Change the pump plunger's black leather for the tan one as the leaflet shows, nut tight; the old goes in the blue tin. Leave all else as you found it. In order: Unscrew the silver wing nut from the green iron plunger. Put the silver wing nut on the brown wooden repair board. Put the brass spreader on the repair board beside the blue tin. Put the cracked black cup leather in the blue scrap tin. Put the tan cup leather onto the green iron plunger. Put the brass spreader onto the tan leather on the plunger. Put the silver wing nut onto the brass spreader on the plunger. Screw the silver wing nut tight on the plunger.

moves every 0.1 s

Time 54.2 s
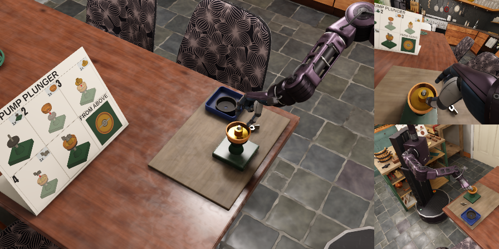C548 R545747479463589474444500583025t512514604i513566605m506537556r491534550l482534544e621687513

R525518535502510497500m500500505r500500503l500499503
R525525536502510496500m500500505r500500502
R523533533502511496500r500500502l500500501
R519536527502511497500e505515504
R513536518502509497500m500500501r500500502
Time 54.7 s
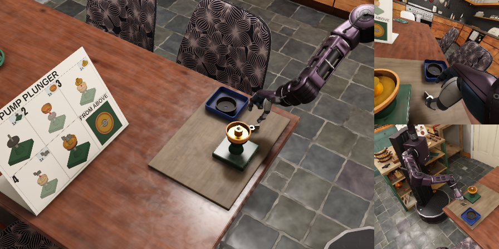C548 R556763496464592484460500592026t512513604i513566605m506537562r491534554l482533548e629693520

R507530508502507498500l500500501
R504518502l500500501
Rr500500501l500500501
R501500500l501500501
hold
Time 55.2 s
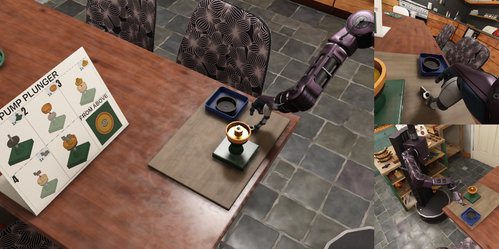C548 R557769498465593487464500593026t512513604i513566605m506537562r491534555l482533549e628697519

R500501499t500505500i500495500l501500501
R497506497500499499500
R495513496500498499500i500495500
R495517497500498500500t500503500i500497500
R498517499t501510498i501490498m500500499r500500498l500500499
